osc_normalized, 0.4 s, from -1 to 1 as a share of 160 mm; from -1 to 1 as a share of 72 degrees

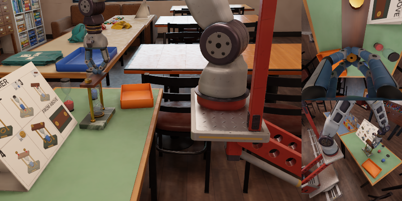R 735 -200 985, 1 0 -100, 100 4 1, 0, tips 19 -7 146, 18 6 147, -18 6 147, -18 -7 146. Base. Camera 369 938 1337, 12 -91 -39, -99 -12 -3

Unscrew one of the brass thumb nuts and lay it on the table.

[0.002, 0.002, 0.001, -0.003, 0.005, 0.719, 1.00, 0.000, 0.000, 0.000, 0.000, 0.000, 0.000, 0.000, 0.000, 0.000, 0.000, 0.000, 0.000, 0.000, 0.000, 0.000]
